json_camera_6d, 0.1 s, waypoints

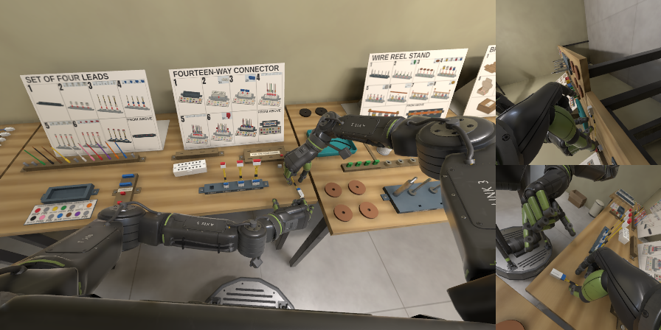R 168 56 700, 5 72 69, -96 24 -18, 11, tips 15 28 125, 15 66 126, 7 43 74, -10 41 66, -21 39 60. L 143 126 624, 17 -37 91, -98 -16 12, 70, tips 15 11 123, 15 -105 124, 7 -43 74, -10 -40 66, -22 -40 60. Base. Head 3 53. Camera 1420, 0 -60 -80
{"right": {"position": [0.168, 0.056, 0.700], "rotation": [0.290, 0.648, -0.705, -0.956, 0.237, -0.175], "gripper": 0.011, "thumb": [0.015, 0.028, 0.125], "index": [0.015, 0.066, 0.126], "middle": [0.007, 0.043, 0.074], "ring": [-0.010, 0.041, 0.066], "little": [-0.021, 0.039, 0.060]}, "left": {"position": [0.143, 0.126, 0.624], "rotation": [-0.101, 0.917, 0.387, -0.980, -0.159, 0.122], "gripper": 0.070, "thumb": [0.015, 0.011, 0.123], "index": [0.015, -0.105, 0.124], "middle": [0.007, -0.043, 0.074], "ring": [-0.010, -0.040, 0.066], "little": [-0.022, -0.040, 0.060]}, "base": [0.000, 0.000, 0.000], "head": [0.052, 0.919]}

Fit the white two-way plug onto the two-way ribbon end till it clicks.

{"right": {"position": [0.163, 0.031, 0.692], "rotation": [0.271, 0.704, -0.656, -0.962, 0.224, -0.156], "gripper": 0.011, "thumb": [0.015, 0.029, 0.124], "index": [0.016, 0.066, 0.126], "middle": [0.006, 0.043, 0.074], "ring": [-0.010, 0.041, 0.065], "little": [-0.021, 0.039, 0.059]}, "left": {"position": [0.143, 0.126, 0.624], "rotation": [-0.092, 0.917, 0.388, -0.983, -0.146, 0.113], "gripper": 0.043, "thumb": [0.015, -0.010, 0.125], "index": [0.015, -0.086, 0.126], "middle": [0.007, -0.043, 0.074], "ring": [-0.010, -0.040, 0.066], "little": [-0.022, -0.040, 0.061]}, "base": [0.000, 0.000, 0.000], "head": [0.050, 0.914]}
